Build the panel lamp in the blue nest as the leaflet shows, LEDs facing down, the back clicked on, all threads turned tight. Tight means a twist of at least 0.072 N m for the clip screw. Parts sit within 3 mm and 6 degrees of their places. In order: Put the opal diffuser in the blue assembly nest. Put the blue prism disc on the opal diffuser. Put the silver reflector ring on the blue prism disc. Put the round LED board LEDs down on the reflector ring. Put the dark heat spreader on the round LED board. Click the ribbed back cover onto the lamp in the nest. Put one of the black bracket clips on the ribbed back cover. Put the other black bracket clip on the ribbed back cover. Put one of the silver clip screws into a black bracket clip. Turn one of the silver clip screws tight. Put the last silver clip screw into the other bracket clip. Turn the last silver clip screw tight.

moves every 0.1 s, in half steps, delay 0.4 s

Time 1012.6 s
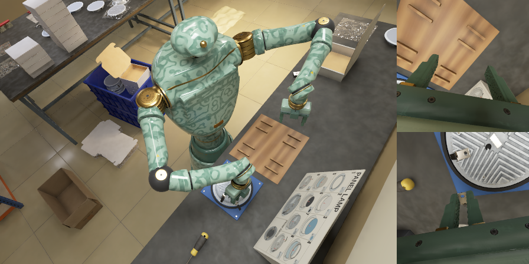C556 R499751325484596479554526580014e437683323 L571728402500600500596500471080e599659468

R509502561520410501500
R509502559519410496500 L500498502500500500500
R508504555517418496500
R505508548513428497500
R505512534509448496500e497532512
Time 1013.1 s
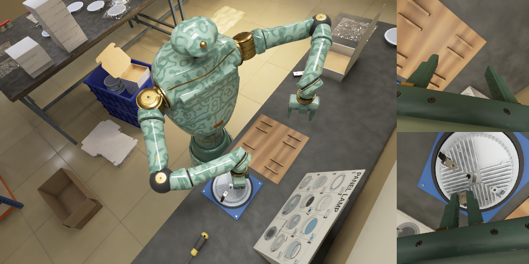C556 R501750339492599490481509598014e436689324 L577729406500600500596500474080e599661473

R503512521505466495500 L500500500
R501508513
R501502504500496500500
R500500500
R500500500500500500500
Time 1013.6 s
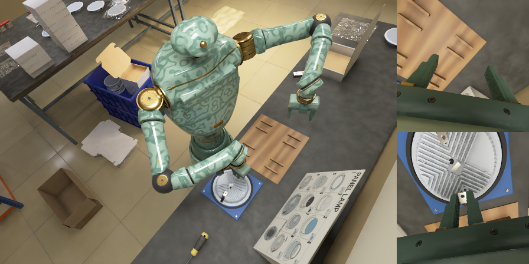C556 R503753351499600500427500568014e435697326 L577729406500600500596500474080e599661473

hold
hold
L498498500
hold
L498500500
hold
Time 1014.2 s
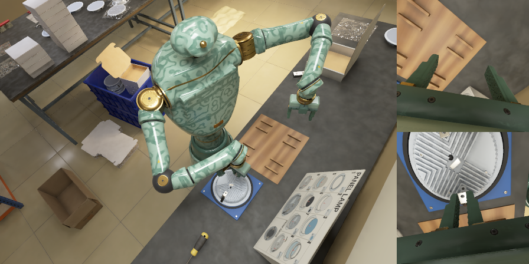C556 R503753352500600500424500564014e435698327 L577729406500600500596500474080e599661473

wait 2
R498510502500494500500
R500522502500488500500
R499528504500490500500
R500526502
R498520502500498500500
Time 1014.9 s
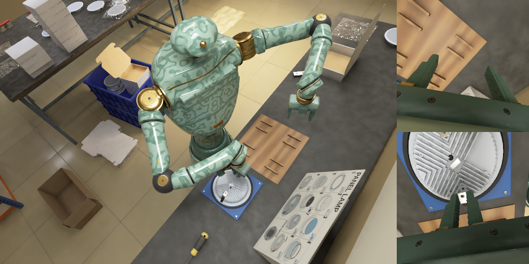C556 R503754352500600500423500564014e435698327 L577729406500600500596500474080e599661473

R500512500
R500506500
hold
hold
R500502502500500500510
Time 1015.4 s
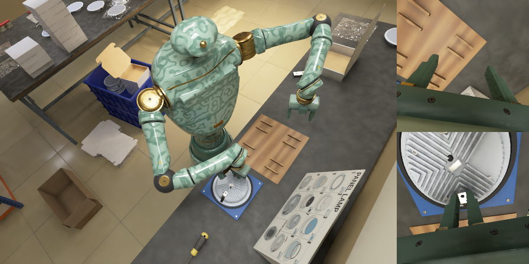C556 R503760353500600500419500559014e435703329 L577729406500600500596500474080e599661473

R500502502500500500508
hold
hold
hold
hold
hold
